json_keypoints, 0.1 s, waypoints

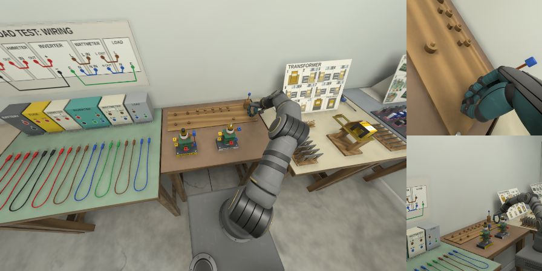R 586 -262 17, -1 0 -100, 95 32 0, 9, tips 13 27 104, 20 48 105, 5 49 105. Base. Head -10 52. Camera 14 145 613, 61 -11 -79, -17 -99 0
{"arm": {"points": [586.8, -262.4, 137.4, 572.3, -266.7, 17.4, 600.0, -257.2, 17.3], "thumb": [13.5, 26.7, 104.2], "index": [19.6, 48.2, 105.3], "middle": [4.9, 48.9, 104.8]}, "base": [0.0, 0.0, 0.000], "head": [-0.173, 0.909]}

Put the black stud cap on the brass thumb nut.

{"arm": {"points": [570.0, -242.3, 168.1, 559.6, -244.9, 48.2, 578.5, -238.5, 48.1], "thumb": [14.3, 32.5, 102.6], "index": [19.0, 45.1, 104.3], "middle": [5.6, 45.7, 103.5]}, "base": [-0.2, 0.0, 0.000]}
